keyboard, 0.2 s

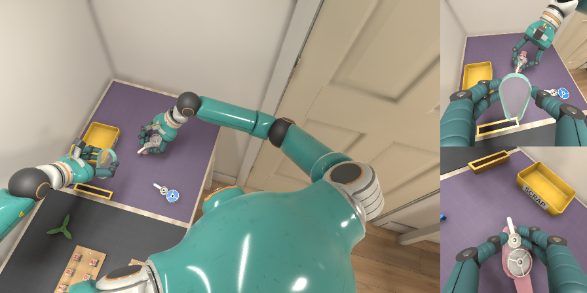R -176 882 463, -59 79 -17, -53 -22 82, 16, tips 0 -17 145, 12 13 145, -12 19 147. L -264 758 349, 32 73 61, 89 0 -46, 44, tips 0 34 145, 12 -27 146, -12 -27 146. Base. Camera 917, 7 88 47, 100 -7 0

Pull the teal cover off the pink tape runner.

R> f5 x16 L> x15
